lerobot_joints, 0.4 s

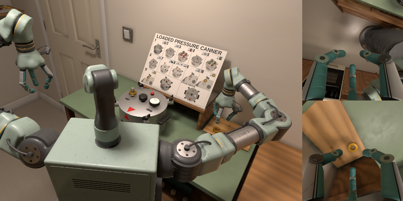R joints 95 65 -86 90 -130 122 74, 484 -449 101, 0 0 -100, 3 100 0, 58, tips 0 -37 147, 32 18 146, -32 19 146. L joints 154 65 -110 114 -112 150 -86, 301 351 329, 0 0 -100, 24 -97 0, 41, tips 0 29 146, 25 -14 146, -25 -14 146. Torso joints 313. Base. Camera -371 -131 771, 82 4 -57, 8 -100 4
{"right_j1.pos": 95.1, "right_j2.pos": 65.5, "right_j3.pos": -85.9, "right_j4.pos": 89.8, "right_j5.pos": -130.0, "right_j6.pos": 122.0, "right_j7.pos": 74.4, "right_grip.pos": 41, "right_thumb_x.pos": 0.0, "right_thumb_y.pos": -37.0, "right_thumb_z.pos": 146.6, "right_index_x.pos": 32.0, "right_index_y.pos": 18.3, "right_index_z.pos": 146.1, "right_middle_x.pos": -32.5, "right_middle_y.pos": 18.9, "right_middle_z.pos": 146.5, "left_j1.pos": 153.7, "left_j2.pos": 64.6, "left_j3.pos": -109.9, "left_j4.pos": 113.6, "left_j5.pos": -111.9, "left_j6.pos": 150.5, "left_j7.pos": -85.5, "left_grip.pos": 29, "left_thumb_x.pos": 0.0, "left_thumb_y.pos": 28.9, "left_thumb_z.pos": 146.5, "left_index_x.pos": 25.0, "left_index_y.pos": -14.0, "left_index_z.pos": 146.1, "left_middle_x.pos": -24.7, "left_middle_y.pos": -14.4, "left_middle_z.pos": 146.5, "t1.pos": 312.9, "forward.pos": 0.0, "left.pos": 0.0, "turn_left.pos": 0.0}

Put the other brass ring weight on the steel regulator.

{"right_j1.pos": 85.6, "right_j2.pos": 65.7, "right_j3.pos": -83.9, "right_j4.pos": 90.8, "right_j5.pos": -128.5, "right_j6.pos": 112.5, "right_j7.pos": 79.6, "right_grip.pos": 34, "right_thumb_x.pos": 0.0, "right_thumb_y.pos": -33.1, "right_thumb_z.pos": 146.6, "right_index_x.pos": 28.7, "right_index_y.pos": 16.1, "right_index_z.pos": 146.1, "right_middle_x.pos": -28.2, "right_middle_y.pos": 16.6, "right_middle_z.pos": 146.4, "left_j1.pos": 153.7, "left_j2.pos": 64.6, "left_j3.pos": -109.9, "left_j4.pos": 113.6, "left_j5.pos": -111.9, "left_j6.pos": 150.5, "left_j7.pos": -85.5, "left_grip.pos": 29, "left_thumb_x.pos": 0.0, "left_thumb_y.pos": 28.7, "left_thumb_z.pos": 146.4, "left_index_x.pos": 24.7, "left_index_y.pos": -14.7, "left_index_z.pos": 145.9, "left_middle_x.pos": -24.7, "left_middle_y.pos": -14.5, "left_middle_z.pos": 146.4, "t1.pos": 312.8, "forward.pos": 0.0, "left.pos": 0.0, "turn_left.pos": 0.0}
